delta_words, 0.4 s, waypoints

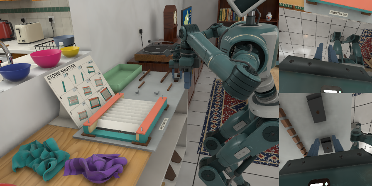R 239 581 1639, 0 100 0, 94 0 -34, 42. L 179 363 924, 0 100 0, 41 0 91, 18. Base. Camera 616, -2 39 92, 100 5 0

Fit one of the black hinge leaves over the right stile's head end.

R down 5 tipaway 0 L left 1 tipaway 0 B500500500
